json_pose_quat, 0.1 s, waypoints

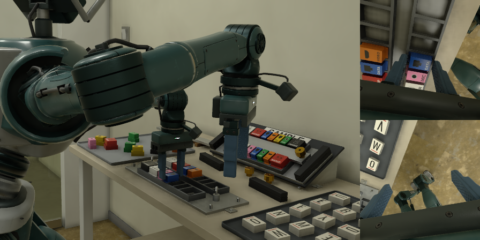R 370 -345 212, 0 0 -100, -52 -86 0, 110. L 356 98 45, -1 1 -100, -94 -33 0, 47. Base. Camera 79 -1062 435, 24 95 -19, 97 -24 3
{"right": {"position": [0.370, -0.345, 0.212], "rotation": [0.000, -0.963, 0.268, -0.002], "gripper": 0.110}, "left": {"position": [0.356, 0.098, 0.045], "rotation": [0.002, -0.816, 0.578, 0.005], "gripper": 0.047}, "base": [0.000, 0.000, 0.000]}

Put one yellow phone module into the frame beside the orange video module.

{"right": {"position": [0.370, -0.344, 0.212]}, "left": {"position": [0.354, 0.124, 0.089], "rotation": [0.001, -0.873, 0.487, 0.003]}}
